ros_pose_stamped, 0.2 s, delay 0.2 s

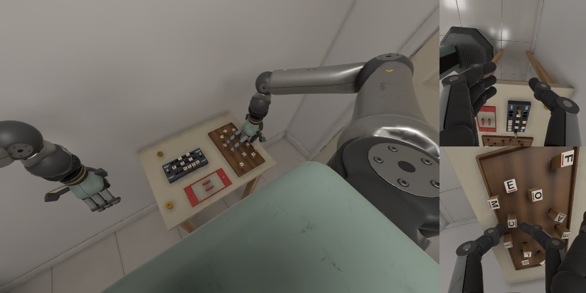R 439 -400 863, 0 5 -100, 14 99 5, 21, tips 0 -20 145, 23 102 129, 0 18 146, -23 102 129. L 472 199 948, 0 0 -100, 100 0 0, 52, tips 0 35 145, 23 -34 147, 0 -34 147, -23 -34 147. Base. Head -31 56. Camera 116 -38 1505, 48 -29 -83, -52 -85 0
right_pose: {position: {x: 0.4394, y: -0.4004, z: 0.8634}, orientation: {x: -0.072, y: -0.997, z: -0.026, w: 0.003}}
right_gripper: {position: 0.0206}
right_thumb: {thumb_x: 0.0000, thumb_y: -0.0200, thumb_z: 0.1447}
right_index: {index_x: 0.0230, index_y: 0.1024, index_z: 0.1292}
right_middle: {middle_x: 0.0000, middle_y: 0.0184, middle_z: 0.1464}
right_ring: {ring_x: -0.0230, ring_y: 0.1022, ring_z: 0.1294}
left_pose: {position: {x: 0.4717, y: 0.1993, z: 0.9482}, orientation: {x: -0.709, y: -0.706, z: 0.001, w: 0.002}}
left_gripper: {position: 0.0518}
left_thumb: {thumb_x: 0.0000, thumb_y: 0.0354, thumb_z: 0.1450}
left_index: {index_x: 0.0230, index_y: -0.0341, index_z: 0.1465}
left_middle: {middle_x: 0.0000, middle_y: -0.0341, middle_z: 0.1465}
left_ring: {ring_x: -0.0230, ring_y: -0.0341, ring_z: 0.1465}
base: {forward: 0.0000, left: 0.0000, turn_left: 0.000}
head: {pan: -0.548, tilt: 0.972}

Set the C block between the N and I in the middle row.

right_pose: {position: {x: 0.4395, y: -0.4008, z: 0.8608}, orientation: {x: -0.072, y: -0.997, z: -0.026, w: 0.002}}
right_gripper: {position: 0.0205}
right_thumb: {thumb_x: 0.0000, thumb_y: -0.0201, thumb_z: 0.1447}
right_index: {index_x: 0.0230, index_y: 0.1019, index_z: 0.1294}
right_middle: {middle_x: 0.0000, middle_y: 0.0179, middle_z: 0.1463}
right_ring: {ring_x: -0.0230, ring_y: 0.1025, ring_z: 0.1292}
left_pose: {position: {x: 0.4715, y: 0.1990, z: 0.9486}, orientation: {x: -0.709, y: -0.706, z: 0.001, w: 0.002}}
left_gripper: {position: 0.0515}
left_thumb: {thumb_x: 0.0000, thumb_y: 0.0347, thumb_z: 0.1452}
left_index: {index_x: 0.0230, index_y: -0.0342, index_z: 0.1465}
left_middle: {middle_x: 0.0000, middle_y: -0.0342, middle_z: 0.1465}
left_ring: {ring_x: -0.0230, ring_y: -0.0342, ring_z: 0.1465}
base: {forward: 0.0000, left: 0.0001, turn_left: 0.000}
